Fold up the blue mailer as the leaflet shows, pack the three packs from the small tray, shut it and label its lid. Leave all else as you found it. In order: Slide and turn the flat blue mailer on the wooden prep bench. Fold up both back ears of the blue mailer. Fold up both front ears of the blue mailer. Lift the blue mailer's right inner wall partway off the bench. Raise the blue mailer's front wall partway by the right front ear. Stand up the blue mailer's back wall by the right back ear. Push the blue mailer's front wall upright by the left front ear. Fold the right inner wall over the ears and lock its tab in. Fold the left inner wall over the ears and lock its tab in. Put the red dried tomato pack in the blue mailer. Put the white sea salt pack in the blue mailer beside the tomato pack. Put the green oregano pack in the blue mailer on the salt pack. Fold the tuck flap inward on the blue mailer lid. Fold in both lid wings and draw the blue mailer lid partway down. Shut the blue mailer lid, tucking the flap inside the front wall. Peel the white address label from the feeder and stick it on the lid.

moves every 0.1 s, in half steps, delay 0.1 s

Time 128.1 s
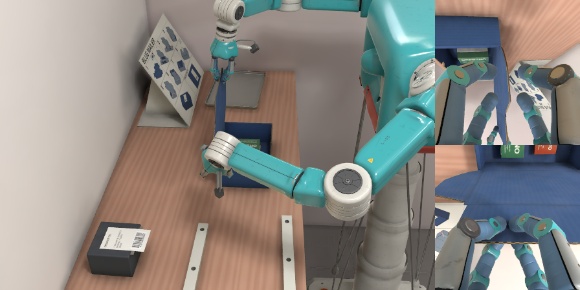C535 R496690606483599502423488437007t500489624i511500624m500510624r490500624e551647659 L491715530489570571428543446034t500524623i523500623m500477623r476500623e560679457

R518502499503500534500t500505497i493500496m500491495r508500495e510500537
R516504498505500534500t500511494i485500490m500482489r517500489e510504532
R514506498505502534500t500516490i477500483m500475482r524500483
R512510499505502534500i476500483m500474481r525500482
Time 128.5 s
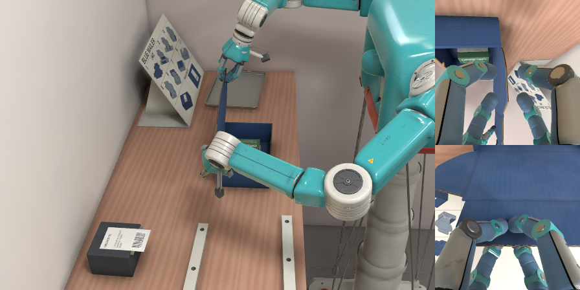C535 R499691606459591505429471436003t500492622i510500623m500508624r492500623e553647667 L491715530489570571428543446034t500524623i523500623m500477623r476500623e560679457

R512514499505500534500
R511520501505500534500t500513492i477500484m500475482r524500483
R508530500505500534500
R506540500505500534500
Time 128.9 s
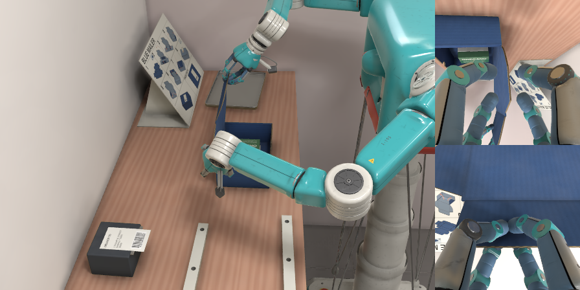C535 R502692606436577507438455435002t500493622i509500623m500508624r492500623e554649671 L491714530489570571428543446034t500524623i523500623m500477623r476500623e559679456

R506546500504500532500
R506546500504502532500
R508548500506502531500
R506548500506500531500
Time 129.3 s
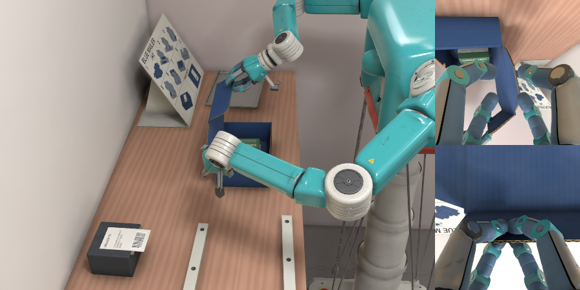C535 R503699606416554509454440434002t500491622i509500622m500507623r492500622e555658671 L491714530489570571428543446034t500524623i523500623m500477623r476500623e560679456

R504546501506500530500
R502548501505500528500
R499546502504500524500t500516490e502534485
R501534502503500512500e502520491
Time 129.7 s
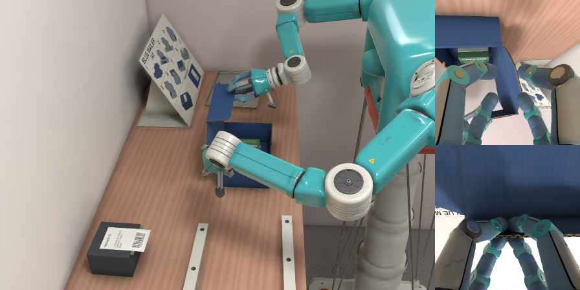C535 R503704606406533510469433433004t500490623i510500623m500507623r492500623e555665670 L491714530489570571428543446034t500524623i523500623m500477623r476500623e560679456

R501522502503500495500
R501506502501500479500
R501490502500500467500
R502482501499500463500
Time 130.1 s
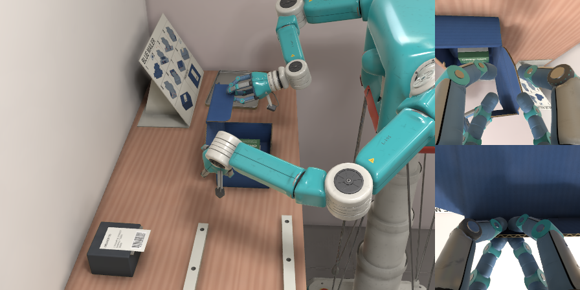C535 R503703606407536510467434433003t500490623i510500623m500507623r492500622e555664670 L491714530489570571428543446034t500524623i523500623m500477623r476500623e560679457

R502476501499500463500
R501472502497500466500
R501472502498500469500
R501484502499500480500
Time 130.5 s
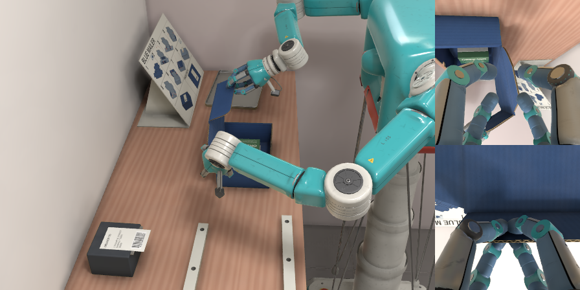C535 R504697605417556509453441434001t500492622i508500622m500507623r493500622e555657672 L491714530489570571428543446034t500524623i523500623m500477623r476500623e560679457

hold
Rt500514491i479500486
hold
Rt500510494i485500491m500482489r517500489
R501494502500500494500t500503498i495500497m500494497r505500497
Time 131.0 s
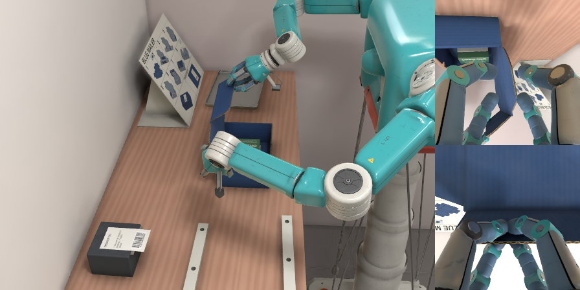C535 R504697605419558508452442434001t500492622i508500622m500507623r493500622e555656672 L491714530489570571428543446034t500524623i523500623m500477623r476500623e560679457

R501490502500500492500t500499500i501500500m500501500r499500500
Rt500498500i502500500m500502500r498500500
R502496499t500497500i503500500m500503500r497500500
R502496499t500496500i504500500m500505500r495500500
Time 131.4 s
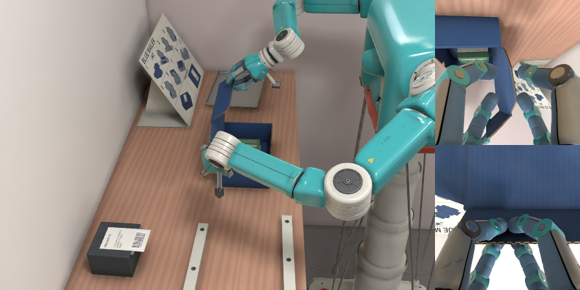C535 R504696606421561508449444434007t500489622i511500623m500510623r490500623e555655672 L491714530489570571428543446034t500524623i523500623m500477623r476500623e560679457

Rt500493500i507500500m500508499r493500500
Ri505500500r494500500
R505494503499498498500t500495500i505500500m500506500r495500500
R514486513497486497500t500493501i508500501m500508501r491500501e515484533
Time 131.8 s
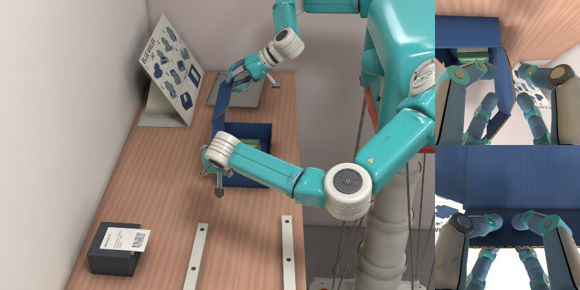C535 R504696606422561508449444434019t500483622i516500622m500516622r484500623e555655672 L491714530489570571428543446034t500524623i523500623m500477623r476500623e560679457

R524478523497472495500e529472565
R530474529496466493500 Le499498498
R530476529494466493500t500498500r498500500
R524474531495466495500
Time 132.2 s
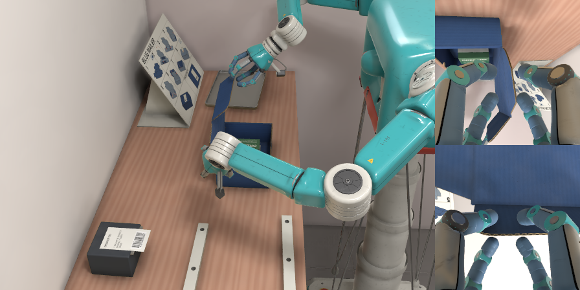C535 R509691611425565488463444426033t500477623i523500623m500523623r476500624e563648688 L491714530489570571427543446034t500524623i523500623m500477623r476500623e559678456

R523488533498466494500
R516492537501464498500
R511500543504464501500
R506506546506466500500
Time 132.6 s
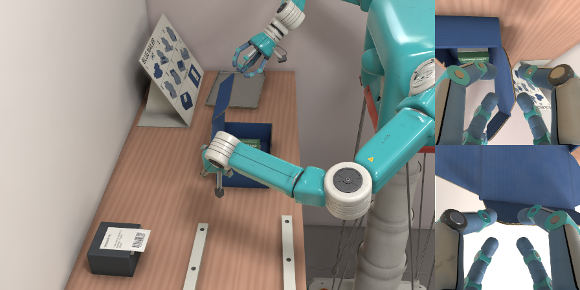C535 R513690619432567470483445418033t500476623i523500623m500523623r477500623e576644701 L491714530489570571428543446034t500524623i523500623m500477623r476500623e559678456

R504508548507466502500
R502508549507466502500
R502510549507466502500
R502510549507464504500
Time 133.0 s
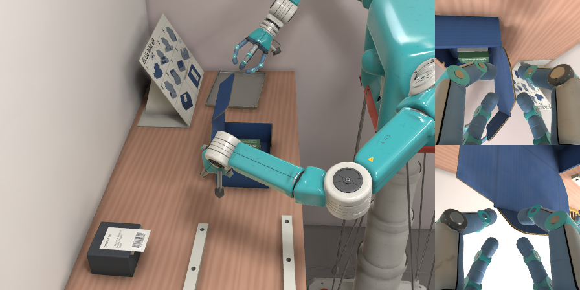C535 R513692628440568458502449414033t500476623i523500623m500523623r477500623e584641708 L491714530489570571428543446034t500524623i523500623m500477623r476500623e559678456

R502510549509464504500
R502508547509466504500
R500508548507466502500
R498514548507466502500
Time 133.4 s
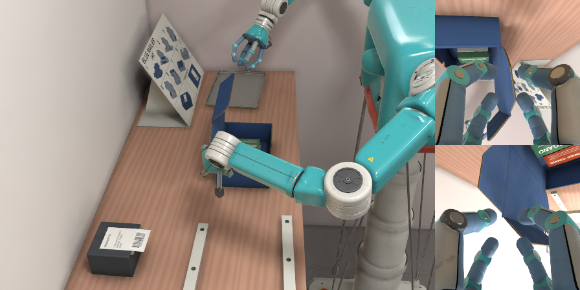C535 R514695638450569448525454415033t500476623i523500623m500523623r477500623e592637711 L491714530489570571428543446034t500524623i523500623m500477623r476500623e560678456

R496522547505464503500
R485542545503464503500
R472560542502466501500
R462574543502468501500
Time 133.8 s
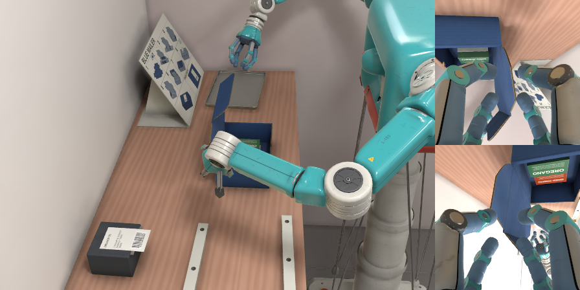C535 R510704650466570438549457424033t500476623i523500623m500523623r477500623e591648712 L491714530489570570428543446034t500524623i523500623m500477623r476500623e560678456

R462572539501472502500e459564476
R479542524501484502500
hold
R502496499
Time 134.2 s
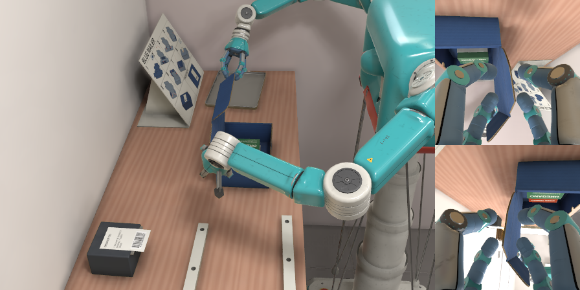C535 R505714655474570434559457431033t500476623i523500623m500523623r477500623e586657709 L491715530489570570428543446034t500524623i523500623m500477623r476500623e559678456

R502496499500500500500
hold
hold
hold
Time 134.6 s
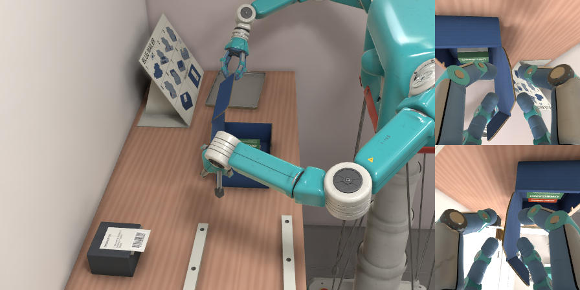C535 R505714655474570433559457432033t500476623i523500623m500523623r477500623e586657709 L491714530489570570428543446034t500524623i523500623m500477623r476500623e559678456

R504498499e504516501
Re506534500
Re513542501
Re512544499
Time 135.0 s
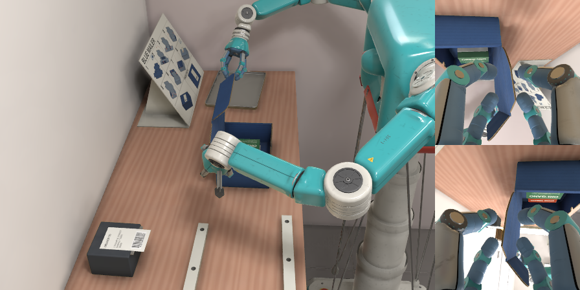C535 R505714655474570434559457432033t500476623i523500623m500523623r477500623e587662709 L491714530489570571428543446034t500524623i523500623m500477623r476500623e559678456

Re507544496
Re509544494
Re506546490
Re505546488
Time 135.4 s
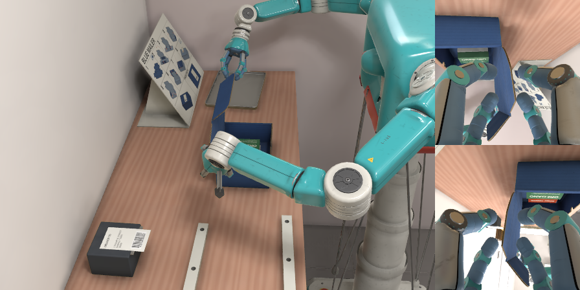C535 R505714655474570434559457431033t500476623i523500623m500523623r477500623e589672708 L491714530489570571428543446034t500524623i523500623m500477623r476500623e559678456

Re505546486
Re504548483
R502498501
hold
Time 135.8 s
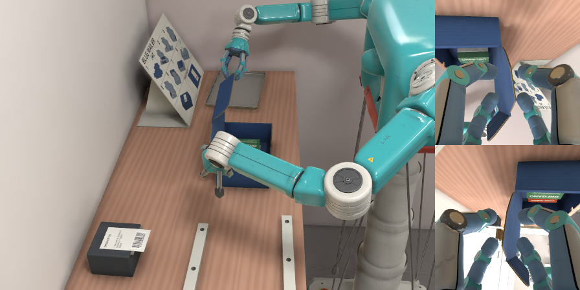C535 R505714655474570434559457432033t500476623i523500623m500523623r477500623e589681705 L491714530489570571428543446034t500524623i523500623m500477623r476500623e559678456

hold
hold
R486502471500494500500 L490504532500506500500
R472508441500490500500 L479508563500512500500
R471510435500492500500 L479510571498512501500
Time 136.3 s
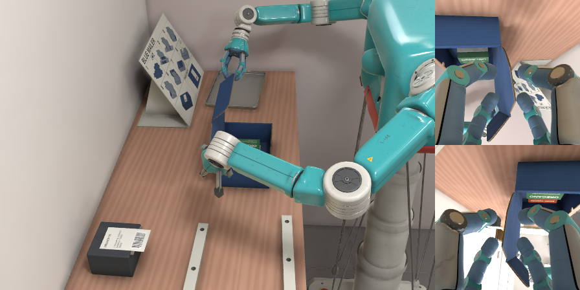C535 R503715650476570433561457433033t500476623i523500623m500523623r477500623e585682701 L489715535491570571426543448034t500524623i523500623m500477623r476500623e555679463

R480508445500496500500 L488508559498508501500
R492504453 L501504551
R498502459 L509502541
R500502475 L507500525
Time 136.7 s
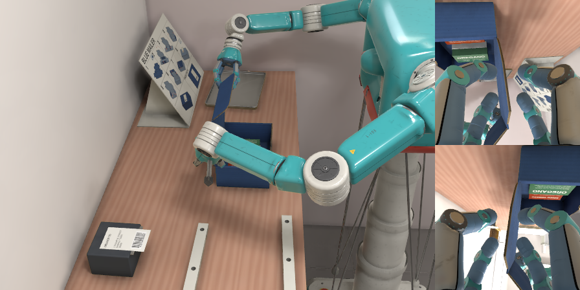C535 R499717639478570432563457435033t500476623i523500623m500523623r477500623e579683696 L487718547495571571423543452034t500524623i523500623m500477623r476500623e551681471

R500498492
R502496499
hold
hold
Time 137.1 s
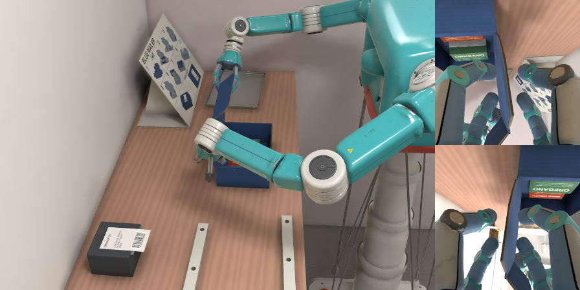C535 R499718637478570432563457435033t500476623i523500623m500523623r477500623e579684695 L487718549495571571423543452034t500524623i523500623m500477623r476500623e551681471

L502498499
hold
R502498501
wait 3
R501496496t500505500i494500500m500494500r505500500 L501496504t500495500i495500500m500505500r505500500
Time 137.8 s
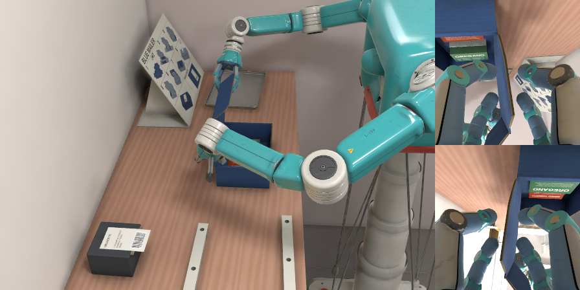C535 R499718637478570432563457435033t500476623i523500623m500523623r477500623e579684695 L487718549495571571424543452034t500524623i523500623m500477623r476500623e551681471

R500496492 L503496510
R501496489t500505500i494500500m500494500r506500500 L503498512t500495500i495500500m500505500r506500500
R501498489t500505500i494500500m500494500r506500500 L504498509t500495500i495500500m500505500r506500500
Rt500505500i494500500m500494500r506500500 L503496505t500495500i495500500m500505500r506500500
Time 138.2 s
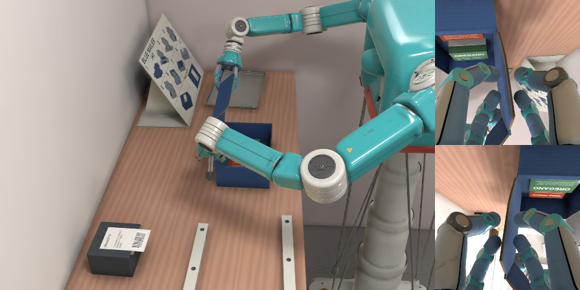C535 R498718635478570432563457435021t500482623i517500624m500517624r483500624e579684695 L488718551495571571423543452022t500517623i518500623m500482623r482500624e550681473

Rt500505500i494500500m500494500r506500500 Lt500495500i495500500m500505500r506500500
R502496499t500505500i494500500m500493500r506500500 Lt500495500i495500500m500505500r506500500
Rt500505500i493500499m500493499r506500499 Lt500495500i495500500m500505500r506500500
Rt500505500i493500499m500493499r507500499 Lt500495500i494500500m500506500r506500500
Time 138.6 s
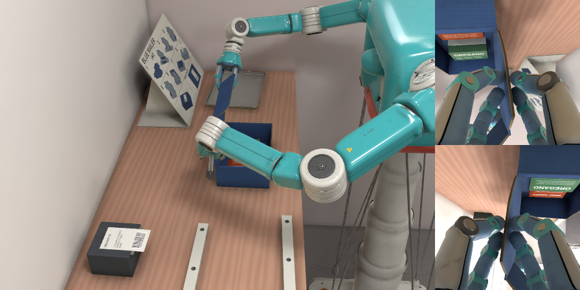C535 R498718635478570432563457435009t500488623i511500624m500511624r488500624e579684694 L488718551495571571423543452012t500512623i513500623m500487623r488500624e550681473

R504498499500502500500t500505500i498500499m500498499r502500499 L504498499501496498500t500495500i494500500m500506500r507500500
R512500497497514497500t500504497i493500496m500493496r507500496 L512500499503484495500t500499500i499500500m500506500r502500499
R519502495494528491500t500507495i487500492m500487492r513500492 L521502501504472491500t500496497i494500496m500506496r508500495
R525502493493534489500t500511492i482500489m500481488r518500489 L525502502503466489500t500491494i488500492m500512492r514500491e522502463
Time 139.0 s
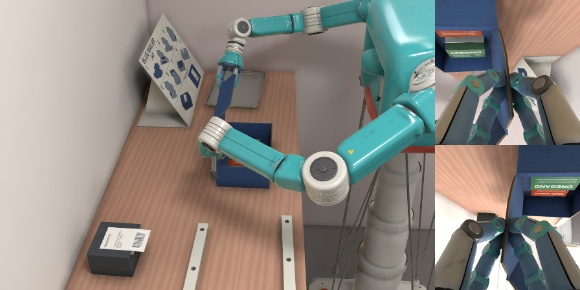C535 R500718634473569433554454430004t500490623i508500623m500508623r491500623e582685697 L489718551489570571431546444006t500509624i510500624m500491625r491500624e553682469

R523502494494536491500i484500490m500482489r516500490 L526504504505466488500t500487492i483500489m500517488r519500488e520500466
R521502493492536492500t500510494i485500491m500483490r515500491 L524502504506466490500t500488493i485500491r517500489
R520502489490534492500 L524502506506466490500t500489494i486500492
R521502486490534492500 L525502508508466492500r516500490
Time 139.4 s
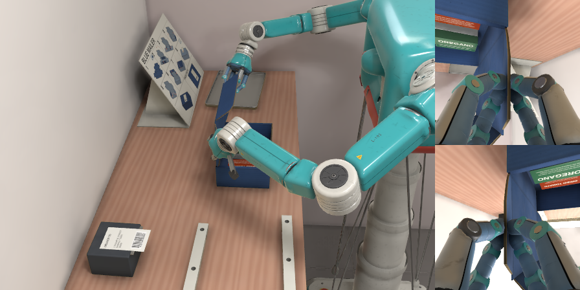C535 R504718633461568438534448422004t500491622i507500622m500508623r492500622e587686700 L493718552477568570448552432004t500508623i508500622m500491623r493500623e556682464

R521500484490536494500 L525500510510466491500i487500493
R518500481490536494500 L524500514510464491500
R515500480489536497500 L521500517509464494500
R515500478489534499500 L520500520509466496500
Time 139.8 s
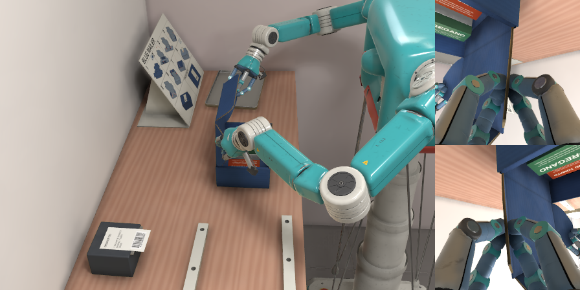C535 R508718630447565446508440420003t500491622i507500623m500508623r492500622e593690702 L498718554461565565473560424003t500508623i508500622m500491623r493500623e560685460

R512500476489534499500 L520500520510466497500
R510500475489536499500 L518500522510466497500
R508500473490536501500 L515498525512464497500
R508500473490534503500 L513498528512464499500
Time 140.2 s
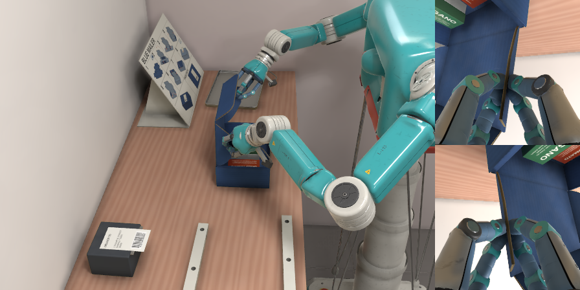C535 R510718626434562457487435425003t500492622i507500623m500508623r492500622e596699697 L501719557446562557495565424003t500507622i508500623m500491623r492500623e564695464

R505500472490534503500m500482489 L513498528511466501500
R503498470490536503500 L512498530509466502500
R503498470491534504500 L510496530509466502500i485500491
R502498468491534506500 L508496531509466504500
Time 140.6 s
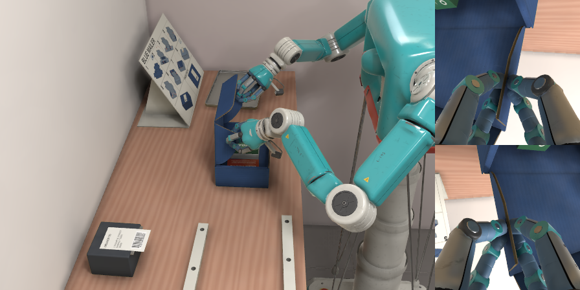C535 R511718621423558473470430435003t500492622i508500623m500509624r491500623e598710686 L503719562432559544515570430004t500507622i509500623m500490623r492500623e568707475

R505500470494530508500 L511498528510470506500
R519512479499516513500t500508496i484501490m500481488r515501492 L525510516505484511500
R535522485505500517500i483501490r515501492 L538522505501500518500
R541532489507494519500i483501490r515501492 L543530499499506521500
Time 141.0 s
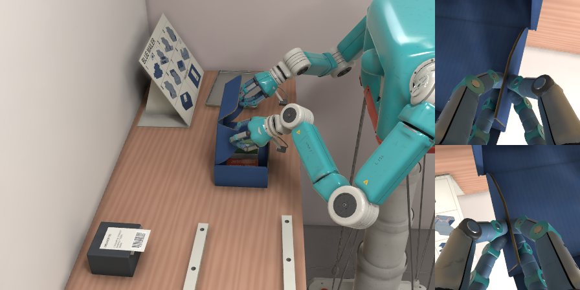C535 R514721619415550484467426441003t500492622i508500624m500509624r491500623e604718678 L507721564422551535519573435004t500507622i509500623m500490624r492500623e574714481

R537538492507494519500i483501489m500481487r515501491 L539536498499506521500
R533542493507494519500i483502489r516502491 L532540498499506521500
R530546494507494519500i483502489r516502491 L528544497497506521500
R526550497507494519500i483502489r516502491 L524548496497506521500
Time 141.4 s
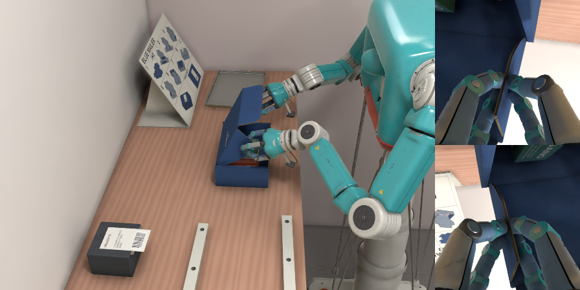C535 R521728618409538484480425437003t500492622i508500624m500508623r490500623e618723678 L514729562415538537505575434003t500507622i509500623m500491623r491500623e587720477

R520548499508494516500i483502489r516502491 L519546495496504517500e545516490
R512530497506496509500i483502489r516502491 L512530499499504511500
R503512497i483502489r516502491
Ri483502489m500482489r516502491 Lt500491495i484499490m499518489r517499490
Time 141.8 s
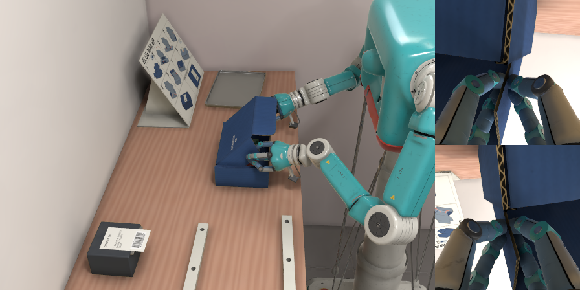C535 R524734618406531484487426434002t500492622i508500623m500508623r490500623e626724676 L516735562413530538496574433003t500507623i509500623m500491623r491500623e593722476

Ri483502489r516502491
Ri483502489r516502491
Ri483502489r516502491 L501500502t500493496i489499493m499513492r512499493
Ri483502489r516502491 L502498499498504499500t500498499i497500498m500504498r504500498
Ri483502489r516502491 L503498495t500501500i501500500m500499500r499500500
Ri483502489r516502491 L503498497499504498500t500502500i502500500m500498500r498500500
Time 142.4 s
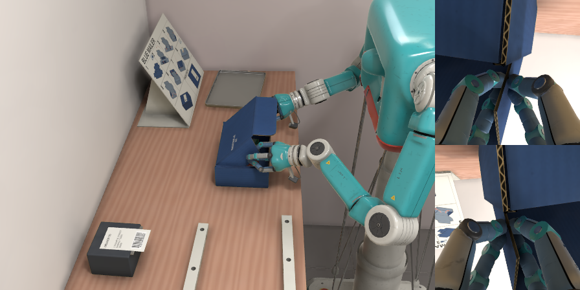C535 R524734618406530484487426434003t500492622i508500623m500508623r490500623e626724676 L517735561413531539496574432006t500508623i510500624m500490623r491500623e593722475

Ri483502489r516502491 Lt500503500i503500500m500497500r496500500
Ri483502489r516502491 Lt500504500i504500500m500496500r495500500
Ri483502489r516503491 Lt500507500i506500500m500494500r492500500
Ri483503489m499482489r516503491 Lt500508500m500496500r495500500
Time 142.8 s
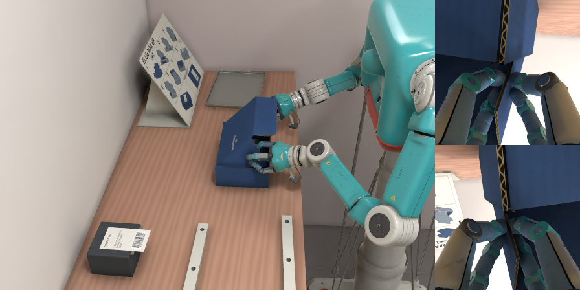C535 R524734618406531484487426434003t500492622i508500623m500508623r490500623e626724676 L517735561414531540495574433015t500513623i514500624m500485623r486500623e593722474

Ri483503489m499482489r516503491 Lt500504500i503500500
Ri483503489m499482489r516503491 L498498499t500501500
Ri483503489m499482489r516503491 L497498497
Rt500508496i483503489m499482489r516503491 Lt500499500
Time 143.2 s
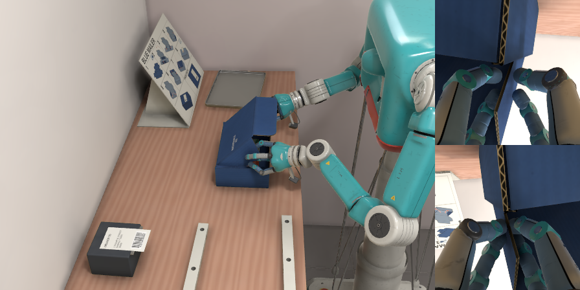C535 R524734618406531484487426434003t500492622i508500623m500508623r490500623e626724676 L517735561414531540495574433021t500517623i517500624m500483623r483500623e593721474

Ri483503489m499482489r516503491
Ri483503489m499482489r516503491
Ri483503489m499482489r516503491 Lt500501501m500499500r499500500
Ri483503489m499482489r516503491 L523496494499500496500t500509501i509500500m500491500r491500500
Ri483503489m499482489r516503491 L558494485499502490500t500518500i517500500m500483500r483500500
Ri483503489m499482489r516503491 L570492474498502484500t500518500i518500500m500482500r482500500
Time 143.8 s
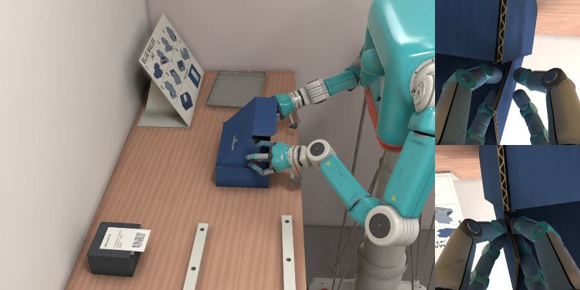C535 R524734618406531484487426434003t500492622i508500623m500508623r490500623e626724676 L520734560415533540497574432030t500522624i521500624m500479623r479500623e596721472

Ri483503489m499482489r516503491 L557492465497500480500
Ri483503489m499482489r516503491 L528490458495498474500
Ri483503489m499482489r516503491 L502486450493496467500e460462459
Ri483503489m499482489r516503491 L486482452491496465500
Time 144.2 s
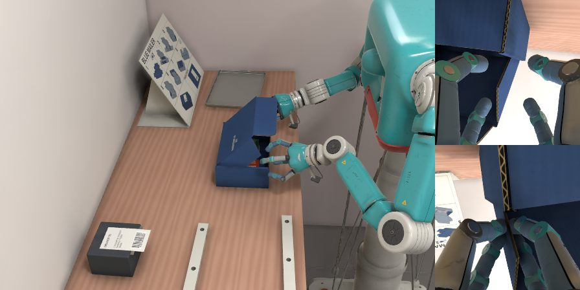C535 R524734618406530484487426434003t500492622i508500623m500508623r490500623e625724676 L530733552422549539510571431060t500537624i536500624m500464623r464500623e594716463

Ri483503488m499482489r516503491 L479476458490494463500
Rt500507496i483503488m499482489r516503491 L476466469490492463500
Ri483503489m499482489r516503491 L473456482491492465500
Ri483503489m499482489r516503491 L470450497489490466500
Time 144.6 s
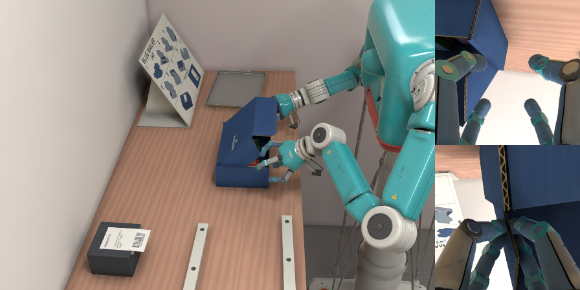C535 R524734618406530484487426434003t500492622i508500623m500508623r490500623e625724676 L525728543436570531532561427061t500537624i536500624m500463623r463500623e580708461

Ri483503489m499482489r516503491 L469442506489490466500
Ri483503489m499482489r516503491 L474430511485490467500
Ri483503489m499482489r516503491 L484416517481492468500e398426559
Ri483503489m499482489r516503491 L497420536481496476500e399404557
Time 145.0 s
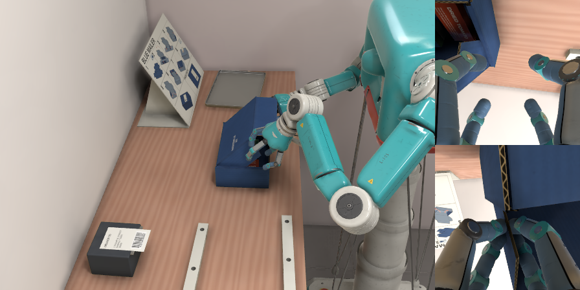C535 R524734618406530484487426434003t500492622i508500623m500508623r490500623e626724676 L520717544452585521549546426061t500537624i537500624m500463623r463500623e565701470

Ri483503489m499482489r516503491 L509434558484498486500e411398562
Ri483503489m499482489r516503491 L517458580488498493500e429412570
Ri483503489m499482489r516503491 L521478598492498500500e443420583
Ri483503489m499482489r516503491 L521490606495498505500e456424592
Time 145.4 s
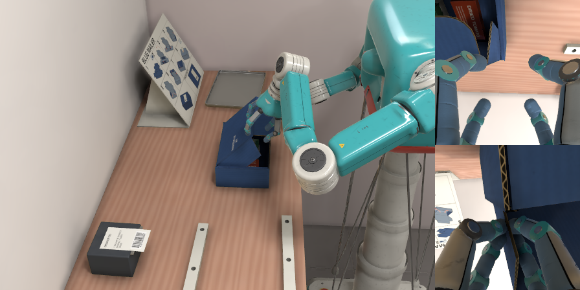C535 R524734618406530484487426434003t500492622i508500623m500508623r491500623e626725676 L522703558462592509556530422061t500537624i537500624m500463623r463500623e543676489

Ri483503489m499482489r516503491 L522494608497498505500e467426595
Ri483503489m499482489r516503491 L521500598497500505500e481444594
Ri483503489m499482489r516503491 L516508578497500505500e496476580
Ri483503489m498482489r516503491 L511520557
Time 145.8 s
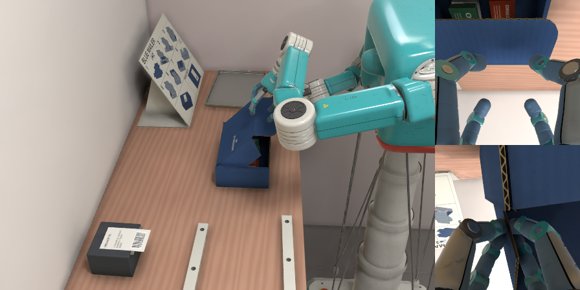C535 R524734618406530484487426434003t500491622i508500623m500508623r491500623e626725676 L525702578459591505555530422061t500537624i537500624m500463623r463500623e538665505

Ri483503489m498482489r516503491 L506534538
Ri483503489m498482489r516503491 L502542524
Ri483503488m498482489r516503490 L501540520
Ri483503488m498482489r516503490 L502528516
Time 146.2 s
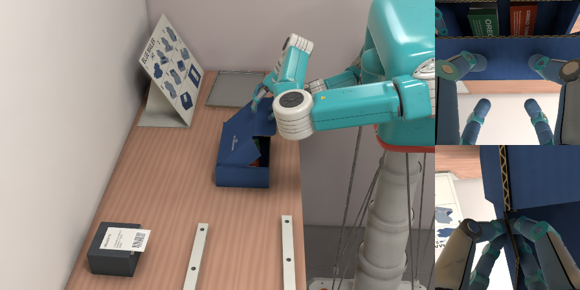C535 R524734618406531484487426434003t500491622i508500623m500508623r491500623e626724676 L526710588458591504555529422061t500537624i537500624m500463623r463500623e540669515

Ri483503488m498482489r516503490 L502514508
Ri483503489m498482489r516503491 L501502502t500499500
Ri483503489m498483489r516503491 Lt500499499
Ri484502489m498483489r515502491
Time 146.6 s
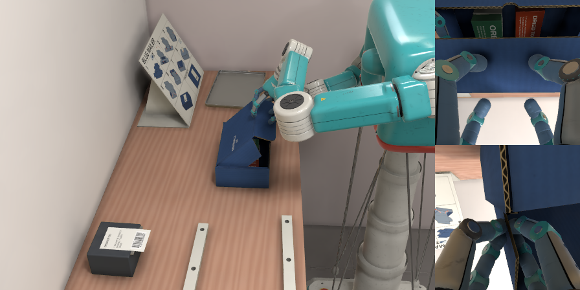C535 R524735618406531484487426434003t500491622i508500623m500508623r491500623e626724676 L527713590458591505555530422061t500537624i536500623m500463623r463500623e540670516

R502498499500496500500t500503498i492502495m499492495r508502496
R503496503500494500500t500499500i501500500m500500501r499500500 Li501500499
R505496505499494498500t500498500i502500500m500501500r498500500
Rt500497500i502500500m500502500r497500500
